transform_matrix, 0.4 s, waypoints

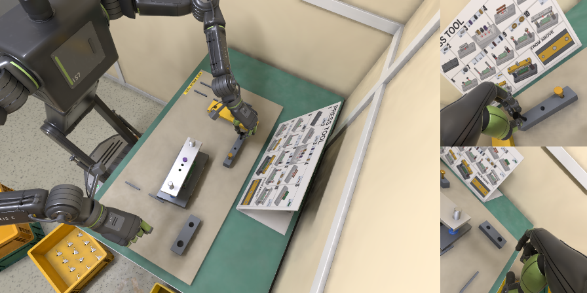R 480 -332 181, 0 0 -100, 98 21 0, 26, tips 16 19 107, 17 75 108, 6 44 74, -10 40 66, -21 39 59. L 606 155 84, 0 0 -100, -100 1 0, 8, tips 15 -34 124, 24 -57 125, 6 -57 126, -10 -43 56, -22 -42 51. Base. Camera 719 -380 972, -16 44 -88, 89 46 7
right matrix: -0.205 0.979 -0.002 0.480 0.979 0.205 -0.003 -0.332 -0.003 -0.002 -1.000 0.181; gripper: 0.026; thumb: 0.016 0.019 0.107; index: 0.017 0.075 0.108; middle: 0.006 0.044 0.074; ring: -0.010 0.040 0.066; little: -0.021 0.039 0.059
left matrix: -0.006 -1.000 -0.003 0.606 -1.000 0.006 0.004 0.155 -0.004 0.003 -1.000 0.084; gripper: 0.008; thumb: 0.015 -0.034 0.124; index: 0.024 -0.057 0.125; middle: 0.006 -0.057 0.126; ring: -0.010 -0.043 0.056; little: -0.022 -0.042 0.051
base: 0.000 0.000 0.000

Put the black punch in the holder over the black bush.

right matrix: -0.205 0.979 -0.001 0.480 0.979 0.205 -0.003 -0.332 -0.003 -0.001 -1.000 0.182; index: 0.016 0.076 0.107; ring: -0.010 0.040 0.065
left matrix: 0.005 -1.000 0.002 0.605 -1.000 -0.005 0.002 0.155 -0.002 -0.002 -1.000 0.109; gripper: 0.000; thumb: 0.016 -0.044 0.121; index: 0.023 -0.052 0.124; middle: 0.006 -0.053 0.123; ring: -0.010 -0.044 0.055; little: -0.021 -0.041 0.051
